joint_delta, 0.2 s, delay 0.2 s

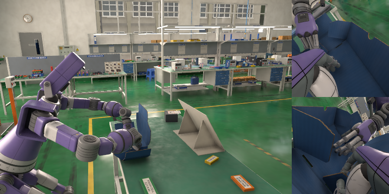R joints 103 48 -83 88 110 -42 -79, 594 -116 39, 42 13 -90, -9 99 10, 0, tips 18 37 105, 19 51 107, 6 45 62, -10 43 56. L joints 105 34 -84 82 104 -58 -49, 546 44 23, 0 -1 -100, -4 100 -1, 96, tips 13 8 122, 21 -106 124, 3 -106 126, -12 -107 121. Torso joints 346. Base. Camera 332 -1288 691, 25 94 -24, 97 -26 -2

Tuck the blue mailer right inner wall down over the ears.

R494495500490504499491501t502518489i504483486m500500501r500499501 L580570503624476481586500t502504501i500500501m501500499r500501500 T501 B500500500
